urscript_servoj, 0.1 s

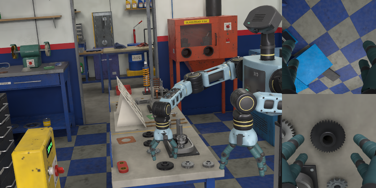R joints 81 -3 -96 45 88 -80 53, 562 11 859, 0 0 -100, 100 -8 0, 79, tips 19 -48 131, 19 47 131, -19 48 131, -19 -47 131. L joints 66 88 -58 97 -90 98 149, 413 491 1001, 0 0 -100, -77 64 0, 110, tips 19 63 131, 19 -63 131, -19 -63 131, -19 63 131. Torso joints 692. Base. Camera 890 1454 1517, -16 -96 -24, -98 18 -7
servoj([1.4209, -0.0502, -1.6834, 0.7799, 1.5352, -1.3890, 0.9240]) # right
rq_move(75) # right
set_thumb([0.019, -0.048, 0.131]) # right
set_index([0.019, 0.047, 0.131]) # right
set_middle([-0.019, 0.048, 0.131]) # right
set_ring([-0.019, -0.047, 0.131]) # right
servoj([1.1535, 1.5292, -1.0102, 1.6913, -1.5685, 1.7142, 2.6000]) # left
rq_move(4) # left
set_thumb([0.019, 0.063, 0.131]) # left
set_index([0.019, -0.063, 0.131]) # left
set_middle([-0.019, -0.063, 0.131]) # left
set_ring([-0.019, 0.063, 0.131]) # left
set_torso([0.692])
set_base([0.000, 0.000, 0.0000])

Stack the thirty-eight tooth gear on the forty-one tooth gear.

servoj([1.3763, -0.0674, -1.6950, 0.7402, 1.5161, -1.3517, 0.9079]) # right
set_thumb([0.018, -0.048, 0.131]) # right
set_index([0.019, 0.048, 0.131]) # right
rq_move(3) # left
set_thumb([0.019, 0.063, 0.132]) # left
set_index([0.019, -0.064, 0.131]) # left
set_ring([-0.019, 0.064, 0.131]) # left
set_base([0.000, 0.000, 0.0002])
